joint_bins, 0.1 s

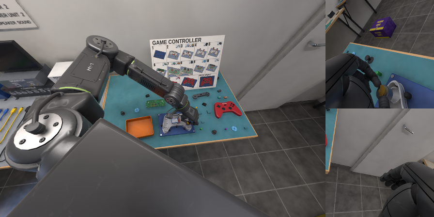R joints -62 68 89 125 88 -81 13, 350 -457 290, 0 0 -100, 100 0 0, 81, tips 13 -10 103, 18 89 104, 3 89 105, -11 90 102, -24 88 86. L joints 86 40 -115 121 69 -32 5, 376 26 51, 0 0 -100, -14 99 0, 9, tips 15 -24 90, 15 -53 92, 5 -37 56, -8 -35 50, -18 -34 45. Torso joints 764. Base. Head 29 59. Camera 112 31 569, 45 25 -85, 48 -88 0

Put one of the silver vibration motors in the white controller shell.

128 128 128 128 128 128 128 255 128 128 128 128 128 128 128 128 128 128 128 128 128 128 128 127 128 128 127 127 128 128 16 128 128 128 128 128 128 128 128 128 128 128 128 128 128 128 128 128 128 128 128 128
